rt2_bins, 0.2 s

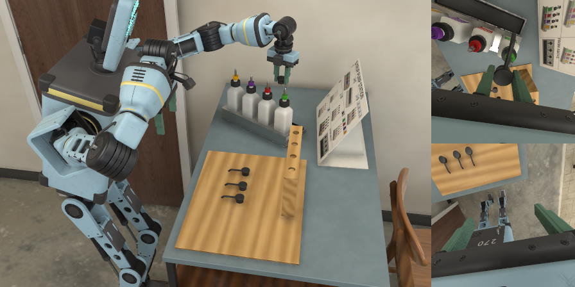R 318 -181 433, 0 0 -100, 0 -100 0, 110. L 601 357 289, 0 -1 -100, 91 -41 0, 32. Base. Camera 716 -1235 1172, -19 78 -60, 98 21 -4

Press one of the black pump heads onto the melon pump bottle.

0 128 128 128 128 128 128 0 134 136 122 129 128 113 255 128 128 128
